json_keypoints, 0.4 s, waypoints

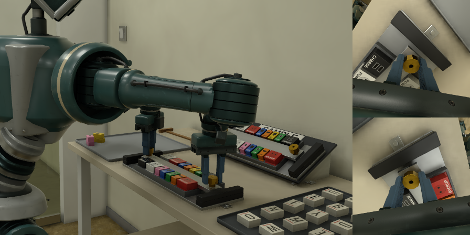R 350 -306 57, 0 1 -100, -90 43 0, 29. L 405 14 55, 0 1 -100, 93 36 0, 27. Base. Camera -486 -1017 435, 69 70 -19, 72 -70 3
{"right": {"points": [349.6, -307.2, 177.0, 372.2, -316.9, 57.0, 328.1, -296.1, 57.0]}, "left": {"points": [405.5, 12.2, 175.3, 427.3, 22.2, 55.4, 383.0, 5.3, 55.3]}, "base": [0.0, 0.0, 0.000]}

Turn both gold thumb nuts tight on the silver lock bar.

{"right": {"points": [349.4, -307.3, 176.2, 380.9, -298.7, 56.4, 319.4, -315.5, 56.0]}, "left": {"points": [406.7, 10.9, 175.3, 419.3, 37.6, 55.5, 391.9, -12.8, 55.2]}}
